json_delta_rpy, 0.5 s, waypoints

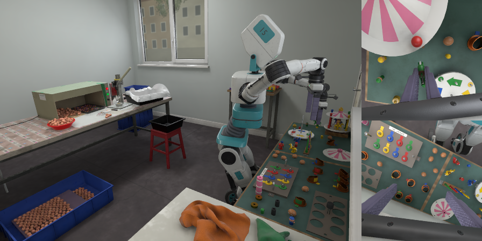R 371 -249 1068, 0 0 -100, 0 100 0, 128. L 532 278 850, 0 0 -100, 6 -100 0, 15. Base. Camera 114 -1532 1448, -33 89 -33, 94 33 -4

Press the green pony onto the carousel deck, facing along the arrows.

{"right": {"position": {"x": -0.2, "y": -0.3, "z": -0.9}}, "left": {"position": {"x": 2.2, "y": -61.8, "z": 27.5}, "rotation": {"roll": 0.0, "pitch": 0.1, "yaw": -45.3}, "grip": 0.00}, "base": {"forward": 0.0, "left": -0.1, "turn_left": 0.0}}
